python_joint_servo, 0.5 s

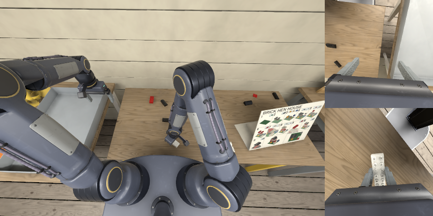R joints -38 63 -17 125 -49 4 28, 304 -57 57, 0 0 -100, -77 64 0, 30. L joints 1 18 -14 98 -17 60 -6, 437 345 307, 0 0 -100, 0 100 0, 110. Torso joints 575. Base. Camera 43 4 836, 55 1 -83, 2 -100 0
right.servo_j([-0.668, 1.105, -0.288, 2.184, -0.850, 0.065, 0.491])
right.gripper.move(0.030)
left.servo_j([0.018, 0.320, -0.251, 1.709, -0.301, 1.052, -0.112])
left.gripper.move(0.110)
torso.move(0.575)
base.move(0.000, 0.000, 0.000)

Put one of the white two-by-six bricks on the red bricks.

right.servo_j([-0.118, 0.763, -0.223, 2.311, -1.248, 0.205, -0.134])
right.gripper.move(0.000)
left.servo_j([0.018, 0.318, -0.251, 1.709, -0.301, 1.053, -0.112])
